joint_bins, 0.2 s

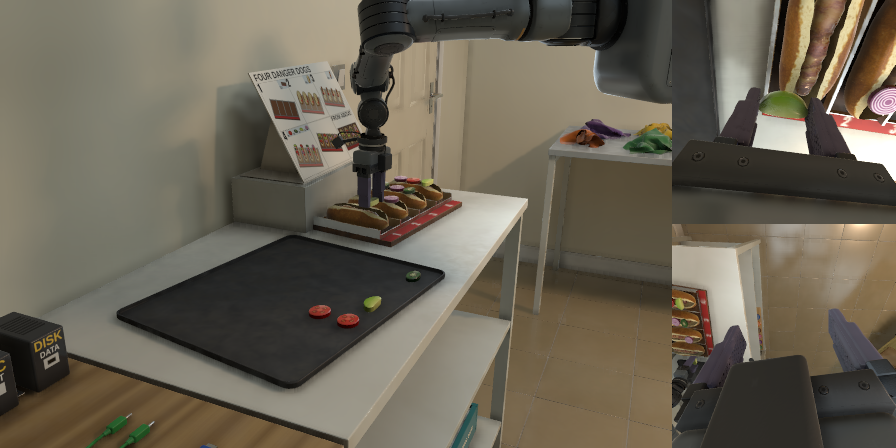R joints 160 26 -127 113 -68 56 -163, 391 -158 523, 0 0 -100, -50 -87 0, 94. L joints 88 86 -113 104 -66 -6 -34, 340 518 101, 0 0 -100, 63 -78 0, 51. Torso joints 638. Base. Camera -1037 1004 529, 91 -26 -32, -28 -96 0

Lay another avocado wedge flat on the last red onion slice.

127 128 128 129 128 127 129 255 131 101 124 113 129 134 141 135 129 128 128 128
